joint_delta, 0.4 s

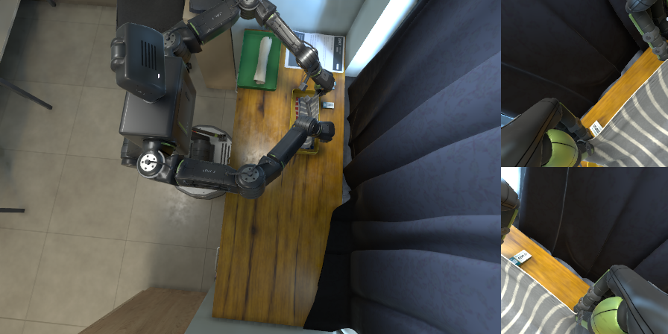R joints 98 10 -110 68 -104 49 -116, 633 25 893, -3 13 -99, 99 13 -1, 0, tips 14 42 124, 21 49 125, 3 52 127, -12 47 122, -27 49 109. L joints 99 39 -110 82 74 -46 39, 632 209 887, 1 4 -100, -98 22 -1, 0, tips 14 -43 124, 21 -52 126, 4 -49 124, -13 -46 122, -28 -49 110. Torso joints 356. Base. Camera 367 -360 1922, -2 20 -98, 100 8 0

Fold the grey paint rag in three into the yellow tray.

R469475502429511479457500t504521490i499487494m501492495r500501500l500500500 L485470482443521532477500t503478490i498515494m500505498r500500500 T498 B500500500
